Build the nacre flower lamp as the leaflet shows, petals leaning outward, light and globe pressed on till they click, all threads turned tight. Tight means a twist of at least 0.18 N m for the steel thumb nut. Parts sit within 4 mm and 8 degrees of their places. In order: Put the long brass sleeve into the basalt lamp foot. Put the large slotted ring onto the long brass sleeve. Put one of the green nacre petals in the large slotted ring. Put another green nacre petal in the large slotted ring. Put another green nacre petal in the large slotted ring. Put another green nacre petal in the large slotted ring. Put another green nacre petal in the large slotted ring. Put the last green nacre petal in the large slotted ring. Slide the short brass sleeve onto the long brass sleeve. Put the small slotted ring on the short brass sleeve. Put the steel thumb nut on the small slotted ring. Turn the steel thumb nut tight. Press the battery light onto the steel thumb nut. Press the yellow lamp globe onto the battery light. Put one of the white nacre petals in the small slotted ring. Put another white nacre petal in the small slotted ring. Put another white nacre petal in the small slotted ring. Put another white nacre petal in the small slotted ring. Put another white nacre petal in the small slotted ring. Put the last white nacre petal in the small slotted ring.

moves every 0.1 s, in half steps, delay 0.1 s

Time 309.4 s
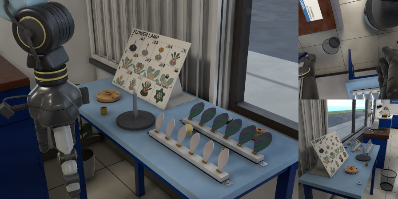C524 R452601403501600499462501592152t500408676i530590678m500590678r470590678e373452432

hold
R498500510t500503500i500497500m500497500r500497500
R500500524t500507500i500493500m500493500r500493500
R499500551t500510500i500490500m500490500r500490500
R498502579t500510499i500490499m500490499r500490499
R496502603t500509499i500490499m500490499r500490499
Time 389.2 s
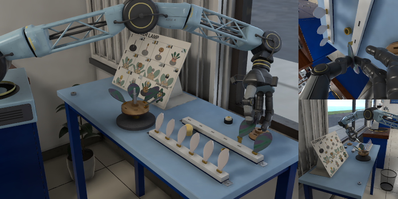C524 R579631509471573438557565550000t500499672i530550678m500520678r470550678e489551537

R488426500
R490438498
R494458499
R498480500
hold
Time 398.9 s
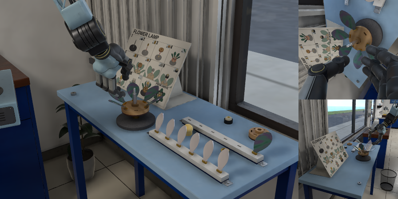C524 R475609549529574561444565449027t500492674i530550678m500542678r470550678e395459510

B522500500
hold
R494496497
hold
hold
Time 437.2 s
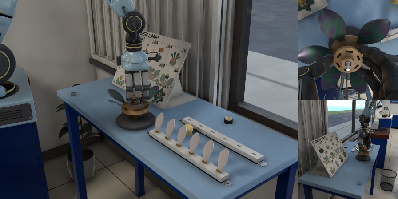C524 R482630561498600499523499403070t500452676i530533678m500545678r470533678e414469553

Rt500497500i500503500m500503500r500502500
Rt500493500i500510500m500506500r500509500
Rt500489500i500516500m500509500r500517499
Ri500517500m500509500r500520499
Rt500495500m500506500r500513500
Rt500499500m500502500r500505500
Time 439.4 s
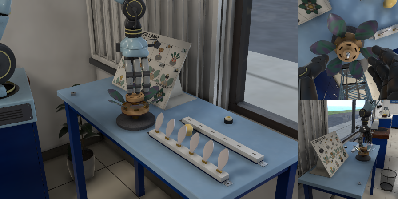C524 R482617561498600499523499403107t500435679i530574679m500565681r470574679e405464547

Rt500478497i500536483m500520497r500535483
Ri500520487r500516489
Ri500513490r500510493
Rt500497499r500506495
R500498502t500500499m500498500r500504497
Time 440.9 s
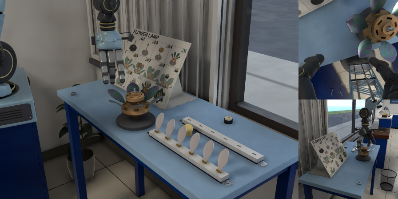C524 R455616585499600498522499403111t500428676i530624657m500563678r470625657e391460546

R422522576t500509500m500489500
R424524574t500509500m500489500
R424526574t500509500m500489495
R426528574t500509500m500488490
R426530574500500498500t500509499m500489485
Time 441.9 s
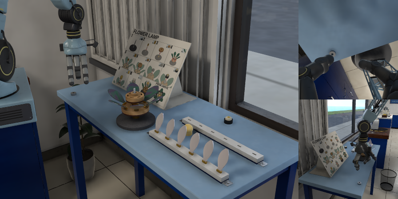C524 R414633625501600498522498402056t500454672i530624657m500533661r470625657e378468570

R457558545t500505491
R472556532t500502495
R485544518t500501497
R492526509t500502498
R498512502t500500502m500498499
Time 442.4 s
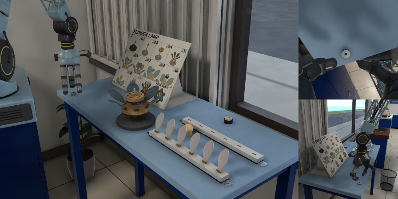C524 R405647635500600498522498403046t500463658i530624657m500533660r470625657e376477586

Rt500501503i500497502m500494498r500498502
Rt500502500i500501500m500500501r500499500
Rt500502498i500501500m500499500
Rt500501498i500502498m500503501r500502498
Rr500503497
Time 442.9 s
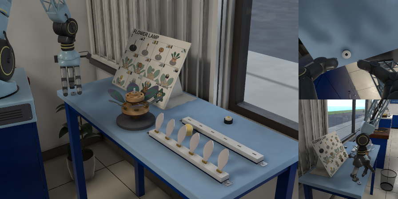C524 R405648635500600498522498403042t500465658i530625657m500530660r470620661e376478587

R500506502t500502500m500499500r500504496
R502520502t500504499i500501499m500495499r500502498
R502534502t500503500i500505496m500499500r500504496
R502542502m500499500
R500540502r500503497
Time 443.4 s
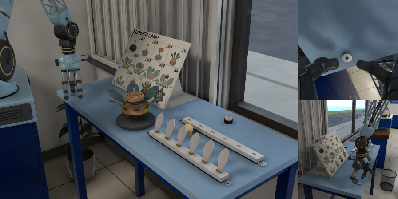C524 R405654636500600498522498403038t500468658i530621661m500529660r470619662e377481591

R500530500
R500518500r500503497
Ri500502498r500503497
Rr500503497
hold
Rr500505496
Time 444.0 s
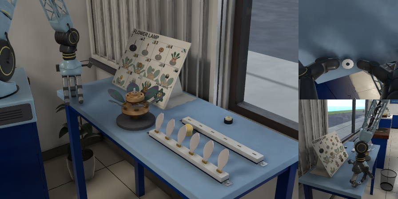C524 R405659636500600499522499403037t500469657i530623659m500529660r470616664e380485596

Rt500503500i500502498m500497500r500509492
Rt500505500m500495500
hold
R500502498m500495500
Rt500503500m500496500
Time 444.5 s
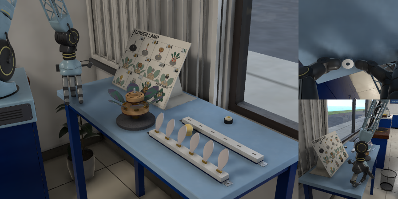C524 R405659636500600499522499403029t500472657i530622660m500525660r470620661e380485596

Rm500496500
Rt500503500m500496500
Rt500503500m500496500
Rt500499500m500499500
Rt500501499i500501499m500497498r500503497
Rt500503499i500498502m500494497r500499500
Rt500504498i500494505m500492496r500495504
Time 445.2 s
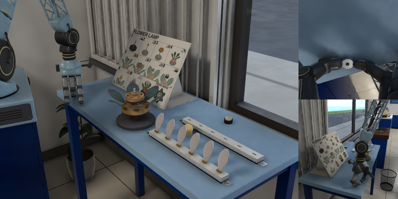C524 R405659636500600499522499403022t500474657i530622660m500520660r470620661e380485596

Ri500492506m500493497r500494504
Rt500506498i500491507m500492497r500495503
Ri500492506r500497502
Ri500492506
Rr500502498
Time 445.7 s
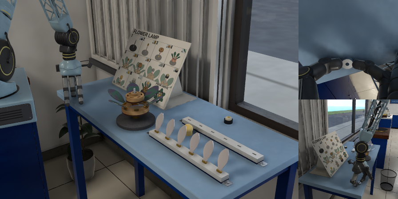C524 R405659636501600498522498403020t500475657i530616664m500519659r470606672e379485596

hold
R500500502
R500498502
R501484496
R504466491
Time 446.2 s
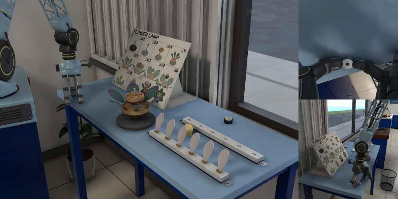C524 R405659636501600497522497403020t500476657i530614666m500519659r470602674e378485596

R510446475
R520430457502502500500
R529422438
R540424422500504500500
R550430413
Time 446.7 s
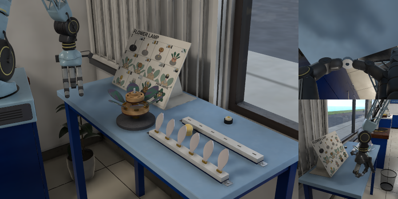C524 R409644627501600499521499402020t500476657i530609670m500519659r470602674e378473580

R556436410498504502500
R565442410498504502500
R571448411498504500500
R576452414498504500500
R580456415498504500500
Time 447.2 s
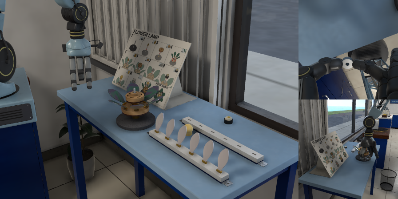C524 R425627603500600500518500402020t500476657i530609670m500519659r470602674e381462555

R586460418498504500500
R589464420498504500500
R595470423496504499500
R598474426
R602482431498504500500
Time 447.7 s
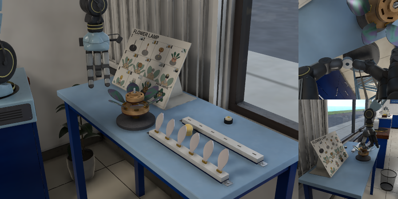C524 R448616580500600500514500401020t500476657i530609670m500519659r470602674e386458541

R605490433
R602502441
R592518451
R571528466
R546534480
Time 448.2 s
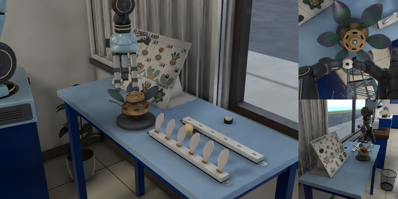C524 R475615563499600499513499401020t500476657i530609670m500519659r470602674e399462545

R526528490
R511516498
R502508500
hold
hold
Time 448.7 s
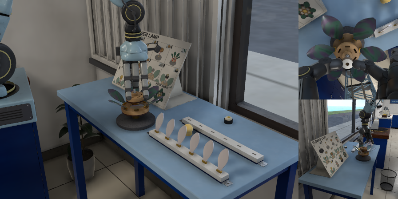C524 R482621560500600499513499401020t500476657i530609670m500519659r470602674e407465549

hold
hold
R500502500
R500506500502500500500
R500510500504500501500
R500512500
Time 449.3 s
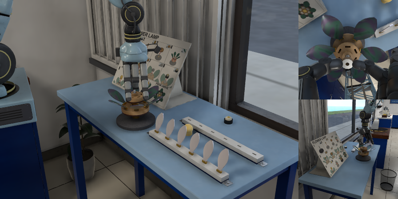C524 R482622561500600499513499401020t500476657i530609670m500519659r470602674e407466550

R500512498
R500510500
R500510500
R500512500
R500512500
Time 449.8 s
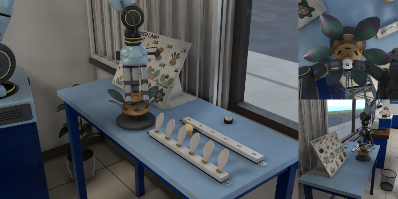C524 R482625561499600500513500401020t500476657i530609670m500519659r470602674e409467550

hold
hold
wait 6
Rt500503499m500495498r500504498
Rt500501500m500499500r500501499
Rt500499500m500501500r500499500
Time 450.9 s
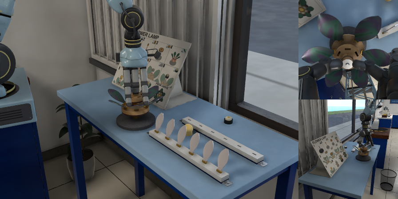C524 R482626560500600500513500401020t500476657i530609670m500519660r470602674e410467551

Rr500499501
Rt500499500
Rt500499500m500501500
Rt500496500i500503498m500505500r500503498
Rt500491500i500508494m500510499r500511492
Ri500511492m500509500r500516489
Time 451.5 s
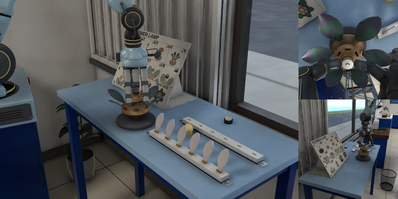C524 R482626561500600500513500401028t500473657i530610669m500524660r470604673e410467551

Rt500496500i500510492r500516488
Ri500509493m500502501r500512491
Ri500506495r500507494
Rt500500501
Ri500502498r500502498
R500498500r500503497
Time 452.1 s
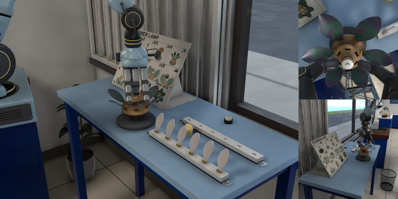C524 R482626561500600500513500401041t500467657i530623658m500531660r470622659e410467551

R500496500
R500488500
R500476500r500504496
R500468500
R500470500
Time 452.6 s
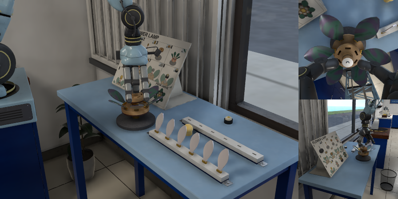C524 R482623561500600500513500401041t500467658i530624657m500531660r470622660e408466550

R500480500
R500490500r500503497
hold
hold
Rr500505496
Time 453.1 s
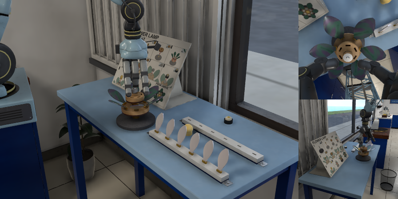C524 R482619561500600500513500401041t500467658i530624657m500531660r470621660e405464548

Rt500497504m500503503
Rt500484514m500518514
Rt500463520m500540519r500501499
Rt500448514m500551513
Rt500457505m500535504r500499501
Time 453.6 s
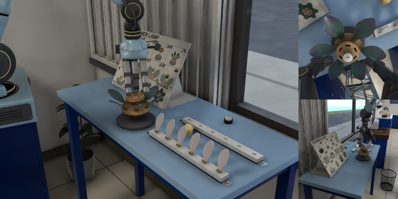C524 R482619561500600500513500401094t500443676i530624657m500561678r470626656e405464548

Rm500520498
Rt500490497
hold
Rt500499499m500500499
R500500500500480500500t500503499m500496500
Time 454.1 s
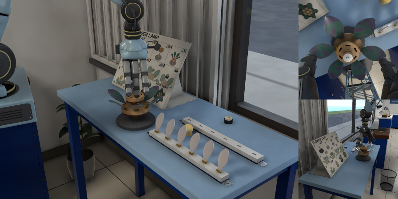C524 R482619561500600500513500401152t500409676i530624657m500590678r470625657e405464548

R500500500500450500500t500506500m500492500
R500500500502428500500t500509500m500490500
R500500500502416500500t500510500m500490500
R500498500500410500500t500510500m500490500
R500498500500410500500t500508500m500490500
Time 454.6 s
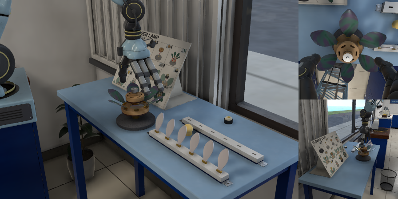C524 R482619561499600500566500425133t500420677i530624657m500576678r470625657e407464544

R500500500502410500500t500506499m500489500
R500500500502412500500t500506499m500489500
R500502500502412500500t500507499m500489500
R500502500502414500500t500508500m500489500
R500502500500414500500t500508500m500489500
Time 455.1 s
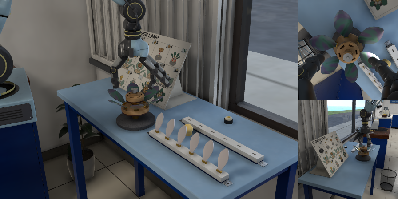C524 R482619561500600500600500501107t500430676i530624657m500560678r470625657e409463538

R500502500500414498500t500509500m500488500
R498504500502414500500t500509500m500488500
R498504500502414500500t500509500m500488500
R500504500502414500500t500509500m500489500
R500502500500414500500t500510500m500489500
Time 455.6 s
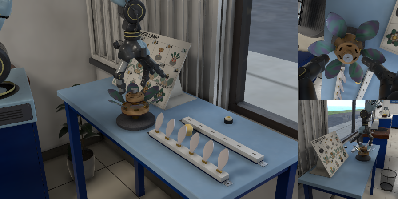C524 R482620561500600500566500575078t500441676i530624657m500542678r470625657e412463533

R500502498500414500500t500509500m500488500
R500504500502412500500t500510500m500489500
R498504500502412500500t500511500m500495500
R498502498500410500500t500512500m500497500
R500502500500410500500t500512500
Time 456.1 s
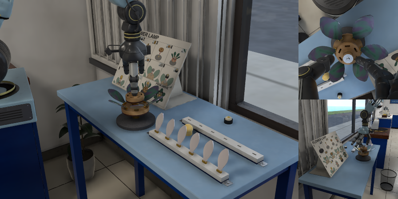C524 R482621561500600500487500599050t500455676i530624657m500529678r470625657e414464528

R500504500500410500500t500512500
R500504500500410500500t500501499m500497499
R500502500502410500500t500503499i500497503m500492498r500497502
R500502498502410500500t500503500i500500499m500499500r500500499
R500504498500410500500m500502500r500501499
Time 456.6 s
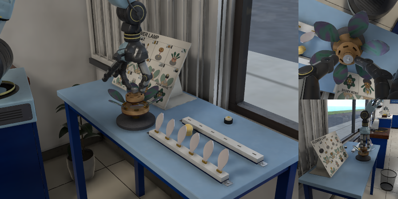C524 R482622561500600500415500553035t500465676i530624658m500523677r470623659e418464522

R498504500500410500500t500504500i500501499m500504501
R500502500502414500500t500501500m500499500
R500502498502422500500t500503499i500502498m500493498r500496504e509504483
R500500498500440500500t500502500i500503497m500501500r500500501
R500500502500470500500i500504496
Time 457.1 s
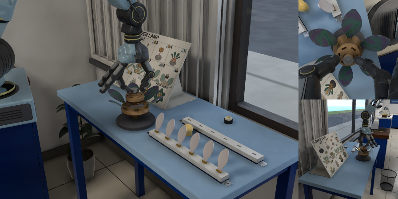C524 R482622561500600500403500476030t500469676i530621660m500523677r470624658e421466516

R500500500i500505496
hold
hold
Rt500502500i500501499m500498500
R500502500500506500500t500505500m500496500
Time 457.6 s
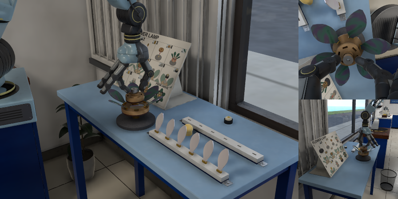C524 R482622561500600500405500469033t500470676i530625657m500527678r470624658e421466515

R500502502500530500500
R500500502500556500500t500505500m500496500
R500500500500576500500t500505500m500496500
R500500498498588500500t500505500m500496500
R500500500498592500500t500501500m500499500
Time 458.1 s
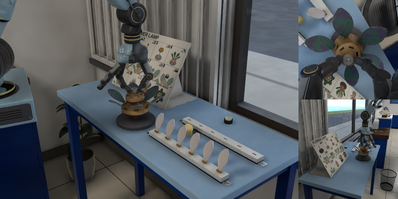C524 R482623561500600501401500516023t500476676i530625657m500522678r470624658e420465519

R500500502500592500500t500503499i500498502m500495498r500499500
R500500500500590500500t500506497i500494505m500489496r500496503
R500500500498590500500t500509496i500493506m500487495r500492506
R500500500498590500500t500508497i500492506r500493506
R500498500500588500500t500509497i500492506r500495504
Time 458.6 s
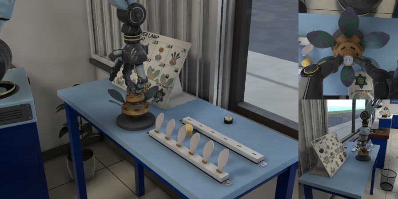C524 R482623561500600500449500586021t500477675i530619662m500521677r470613666e417465525

R500498500500588500500i500492506r500497502
R500498500500588500500i500492505
R500498500500588500500i500492505r500498501
R500498500500588500500i500492505r500498501
R500498502498588500500i500492505r500496502
